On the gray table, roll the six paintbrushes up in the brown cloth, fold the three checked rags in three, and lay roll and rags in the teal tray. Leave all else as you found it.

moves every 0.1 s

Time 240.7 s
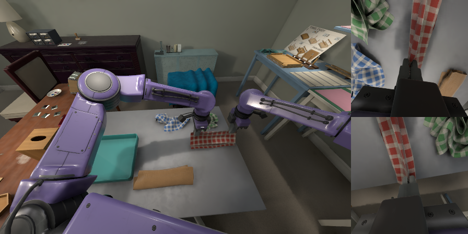C549 R575627339500600499493501600003e614550268 L528627336499600499507499400006e451546316

R500506507 L499506507
L499504504
hold
hold
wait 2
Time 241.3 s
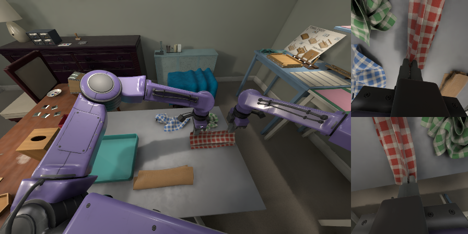C549 R575628340500600500494500600003e613551269 L528628337499600499507500400006e452547317

R501500499502499500500 L500500499502500500500
R501501497503499500500 L500500498504500500500
R501501495506500500500 L500500495506500500500
R501501492507500500500 L500501493507500500500
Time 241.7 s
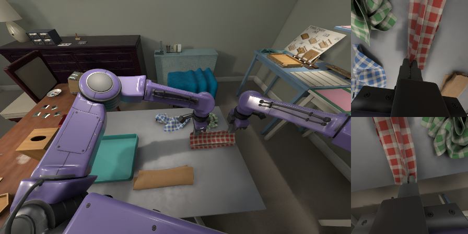C549 R575629340500600503493497600003e615551267 L528628336499600503507503400006e452546316

R501501490510500500500e517504481 L500502491509500500500
R501502489511500500500e518504478 L500502490511501500500
R501504488512500500500 L500503488512501501500
R501504488512500500500 L500503488513500501500
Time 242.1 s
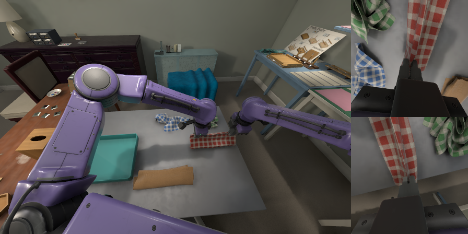C549 R575629336499599515493485599003e620552261 L529629333499599515506515401006e453541314

R501505488512500501500 L500505489512500501500e510488493
R501505489512500501500 L500506489512500501500e511490493
R501507489512500501500 L500507489511500501500
R501508489512500500500 L500507489512500501500
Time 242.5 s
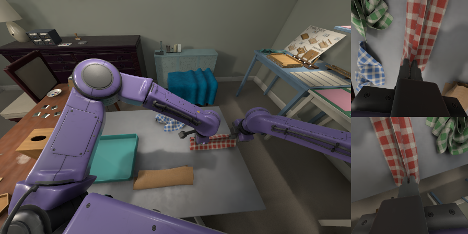C549 R575631332498596529493471595003e626554253 L529631329498596530506530405006e457538311

R501508489512500500500 L500507490511500501500
R501507490512500500500 L500508489511500501500
R501508490511500501500 L500509490511500501500
R501509491511500501500 L500509490511500501500
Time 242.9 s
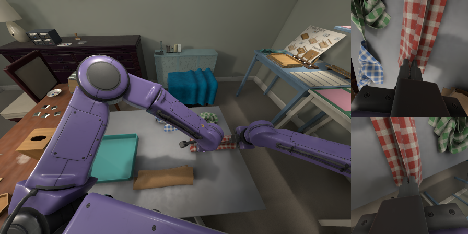C549 R575634329498591542493458590003e630557246 L529634326497591542506543410006e463534308

R501510491511500501500 L500509491511500501500
R501510492511500500500 L500510492511500501500
R501510492512500500500 L499511492511500501500
R501511493511500500500 L500511493511500500500e524502488
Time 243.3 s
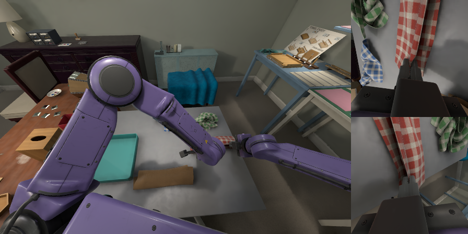C549 R576637326497584554493446584003e632562240 L529637323497584554505554416006e472533303

R501510494510500501500 L500510494510500500500e520505492
R500508495508500501500 L500509495508500500500e515508496
R500506496507501500500 L499507496506500501500e510509500
R500505497505501500500 L499505497504500501500e506508502
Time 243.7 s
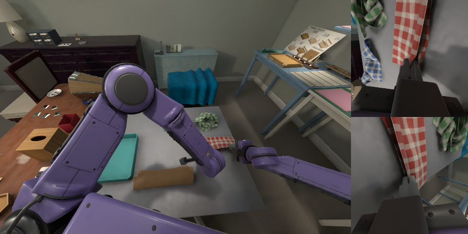C549 R575640324496578562494438578003e634566235 L529641321497578563505563422006e478535301

Le503506502
hold
L500500500501500500500
hold
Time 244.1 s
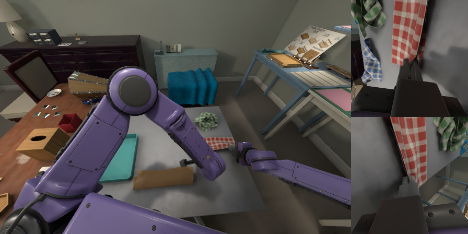C549 R576641323496577564495436577003e634567234 L529641320496577564505564424006e479536301

hold
R500499501499500500500 L499499501498499500500
R500498502497500499500 L499498502496499500500
R501496503494500499500 L499496503493500500500
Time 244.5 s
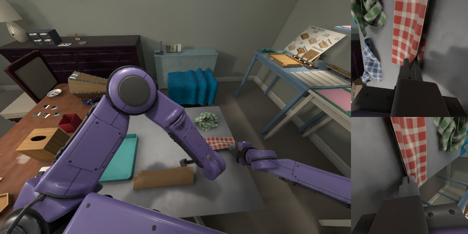C549 R575641324496578563494437577003e634567235 L529641321496577563505563423006e478536302

R501495505491500499500 L499495504491500499500
R501493506488500499500 L499493505488500499500
R500492507486500499500 L500493506486499499500
R501492508485501499500 L500492507484500500500e470507518
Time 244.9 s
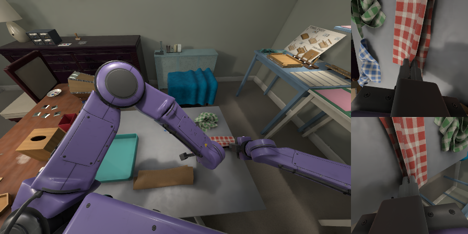C549 R576639325496585553493447585003e632562240 L529639322497585553506553415006e470536306

R500493509484501499500 L499493508483500499500e470510518
R500494510484500499500 L499494510483500499500e472512517
R500495510484500498500 L499496510484500499500e475514515
R500496510485500499500 L499497509485500499500
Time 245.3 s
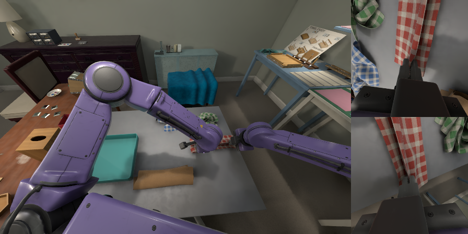C549 R576637328498593536493464593003e628556249 L529637325498594535507535407006e461540312

R500497508487500499500 L499498508487500499500
R500498507490500499500 L499499507490500500500
R500499504493500499500 L499499505493500500500
hold
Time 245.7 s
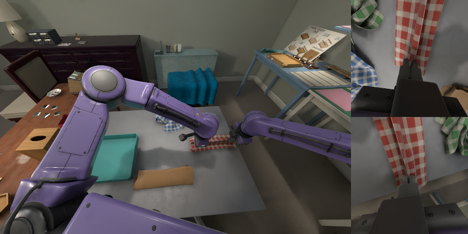C549 R576636331499597523493477597003e624553256 L529636328498598522507522403006e456543314

R500500501498500500500
hold
hold
L500500500
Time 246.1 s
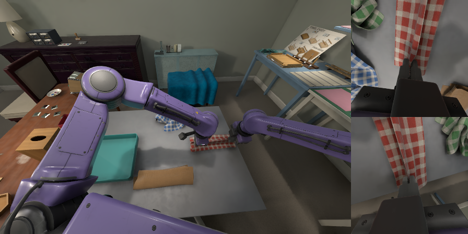C549 R575636331498598521493479597003e623553257 L529636328499598521507521402006e455544315

R501500500500500500510
R501500500500500500504
R500500499500500500497 L500500499500500500503
R500499499 L500499499
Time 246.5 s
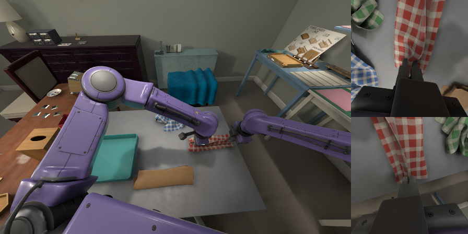C549 R576636331498598521493479597005e623553256 L529636328498598521507521402011e455544315

R500499499499501499513 L500499499500500500507
R500498499 L500498499
R500497499499501500508 L500497499499500500508
R500492498498500500500e501500499 L500492499498500500500
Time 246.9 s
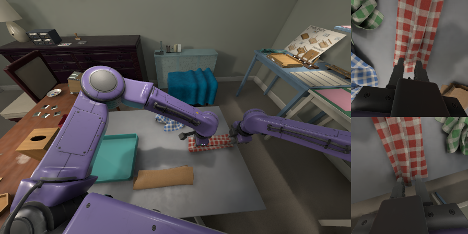C549 R576635331499598521494479598026e623552257 L529635328498598521507521402026e455543315

R500487498496500500504 L501486498496500500504
R500482498495500500500 L501481498495501500500
R500479499493500500500 L500479499493500500500
R500480504492500499500 L499481504492500499500e490502502
